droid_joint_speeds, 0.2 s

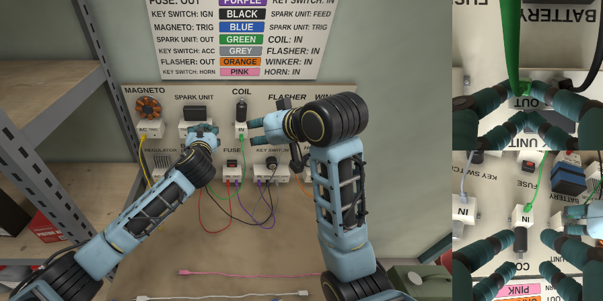R joints 36 -1 -16 120 10 -102 -85, 557 -89 1199, 74 27 -61, -35 94 0, 23, tips 18 -19 131, 19 20 131, -19 19 131, -19 -20 131. L joints 39 13 -46 93 -20 -61 -35, 670 66 1110, 96 1 -27, -1 100 0, 6, tips 19 8 127, 19 -14 131, -19 -6 130, -19 6 130. Torso joints 791. Base. Head 0 41. Camera 133 -1 1500, 76 0 -65, 0 -100 0

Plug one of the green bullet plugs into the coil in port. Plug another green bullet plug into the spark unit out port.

[0.00, 0.00, 0.00, 0.02, 0.00, -0.01, 0.00, 0.79, 0.000, 0.000, 0.000, 0.000, 0.000, 0.000, 0.000, 0.000, 0.000, 0.000, 0.000, 0.000, -0.04, 0.01, -0.01, 0.12, -0.01, -0.08, -0.01, 0.90, 0.000, 0.016, 0.007, 0.000, -0.032, 0.009, 0.000, -0.024, 0.008, 0.000, 0.024, 0.008, 0.000, 0.000, 0.000, 0.00, 0.00, 0.00]
